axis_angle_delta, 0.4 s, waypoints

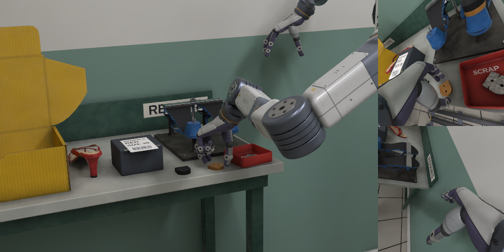R 388 -474 249, 0 0 -100, 100 0 0, 96, tips 15 -12 123, 21 106 124, 4 106 125, -13 107 122, -28 104 102. L 534 33 25, 0 0 -100, -90 44 0, 51, tips 15 -14 124, 24 -80 126, 6 -80 125, -10 -40 66, -22 -39 59. Base. Camera 272 1380 494, 23 -94 -26, -97 -23 -3

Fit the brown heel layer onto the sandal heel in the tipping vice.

right position: 0.0 0.0 0.0
left position: 0.0 0.0 -1.0; rotation: 0.18 0.24 0.96 0.2; gripper: 3.6; thumb: 0.0 -0.7 0.0; index: 0.0 0.9 0.0; middle: 0.0 0.8 0.0; little: 0.0 0.0 0.0
base: 0.0 0.0 0.0
